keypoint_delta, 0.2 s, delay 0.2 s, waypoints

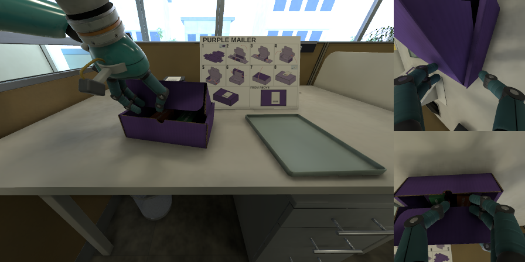R -115 116 298, 10 89 45, -98 0 21, 36, tips 0 -27 145, 12 26 146, -12 26 147. L -169 135 430, 62 78 -7, -78 62 11, 74, tips 0 46 145, 12 -47 146, -12 -45 147. Base. Head 0 32. Camera 222, 0 53 85, 100 0 0

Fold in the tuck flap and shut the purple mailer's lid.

R501507501503501500494501501t500500500i500500500m500500500 L500508496501497499495504499t500501500i500505500 B500500500
